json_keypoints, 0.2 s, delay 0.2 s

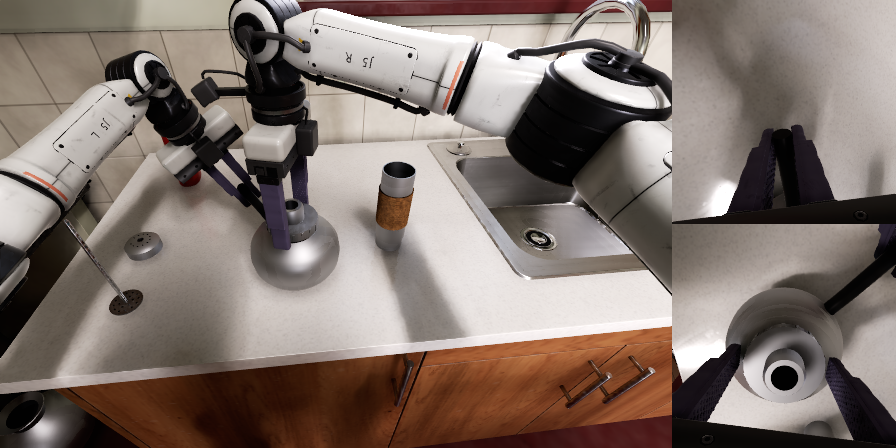R 535 -16 101, 0 0 -100, 93 -37 0, 92. L 680 63 55, 17 -39 -91, 41 -81 42, 18. Base. Camera 153 -15 417, 74 -14 -66, -18 -98 0
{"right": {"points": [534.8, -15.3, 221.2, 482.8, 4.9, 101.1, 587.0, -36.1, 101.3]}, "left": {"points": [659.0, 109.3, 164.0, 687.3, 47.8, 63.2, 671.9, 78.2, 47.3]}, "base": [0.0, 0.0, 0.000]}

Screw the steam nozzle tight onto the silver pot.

{"right": {"points": [534.6, -15.9, 221.2, 486.5, -43.9, 101.0, 583.5, 12.0, 101.4]}, "left": {"points": [658.9, 109.1, 164.2, 683.4, 54.7, 59.5, 675.2, 71.0, 51.1]}, "base": [0.0, 0.1, 0.000]}
